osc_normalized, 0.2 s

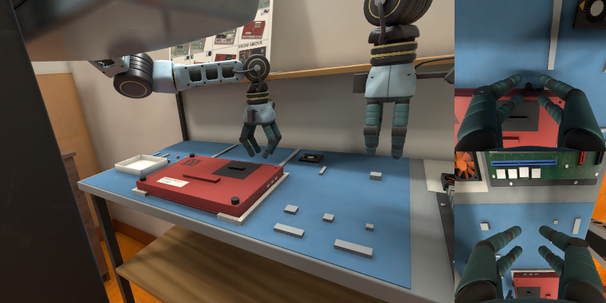R 368 -228 927, 0 0 -100, -100 0 0, 26, tips 19 -21 131, 19 21 131, -19 21 131, -19 -21 131. L 466 67 859, -1 0 -100, 0 -100 0, 24, tips 19 20 131, 19 -20 131, -19 -20 131, -19 20 131. Base. Camera -114 -250 1073, 76 57 -30, 57 -81 -11

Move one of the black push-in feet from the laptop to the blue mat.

[0.000, 0.000, 0.000, 0.000, 0.000, 0.000, 0.53, 0.000, 0.000, 0.000, 0.000, 0.000, 0.000, 0.000, 0.000, 0.000, 0.000, 0.000, 0.000, -0.001, 0.004, -0.042, 0.000, 0.000, 0.000, 0.58, 0.000, 0.000, 0.000, 0.000, 0.000, 0.000, 0.000, 0.000, 0.000, 0.000, 0.000, 0.000, 0.000, 0.000, 0.000]
